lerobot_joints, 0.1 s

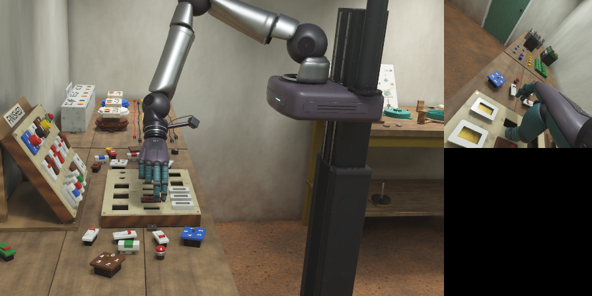R joints 21 73 35 97 30 21 -124, 478 187 90, 0 11 -99, 5 99 11, 69, tips 15 5 124, 24 89 125, 6 89 125, -10 40 66, -21 39 59. Torso joints 848. Base. Camera 549 1355 559, -18 -94 -28, -98 17 6
{"j1.pos": 20.9, "j2.pos": 72.6, "j3.pos": 34.8, "j4.pos": 97.0, "j5.pos": 30.0, "j6.pos": 21.0, "j7.pos": -123.6, "grip.pos": 72, "thumb_x.pos": 14.6, "thumb_y.pos": 5.2, "thumb_z.pos": 124.4, "index_x.pos": 23.7, "index_y.pos": 89.0, "index_z.pos": 125.5, "middle_x.pos": 6.2, "middle_y.pos": 89.0, "middle_z.pos": 125.3, "ring_x.pos": -9.8, "ring_y.pos": 40.2, "ring_z.pos": 65.7, "little_x.pos": -21.1, "little_y.pos": 39.1, "little_z.pos": 59.2, "t1.pos": 848.1, "forward.pos": 0.0, "left.pos": 0.0, "turn_left.pos": 0.0}

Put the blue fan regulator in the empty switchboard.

{"j1.pos": 17.0, "j2.pos": 73.7, "j3.pos": 41.2, "j4.pos": 105.4, "j5.pos": 34.8, "j6.pos": 2.2, "j7.pos": -119.7, "grip.pos": 75, "thumb_x.pos": 14.7, "thumb_y.pos": 3.2, "thumb_z.pos": 124.2, "index_x.pos": 23.6, "index_y.pos": 90.4, "index_z.pos": 125.3, "middle_x.pos": 6.1, "middle_y.pos": 90.6, "middle_z.pos": 125.2, "ring_x.pos": -9.9, "ring_y.pos": 39.9, "ring_z.pos": 65.6, "little_x.pos": -21.1, "little_y.pos": 39.8, "little_z.pos": 58.5, "t1.pos": 848.0, "forward.pos": -0.1, "left.pos": 0.0, "turn_left.pos": 0.0}
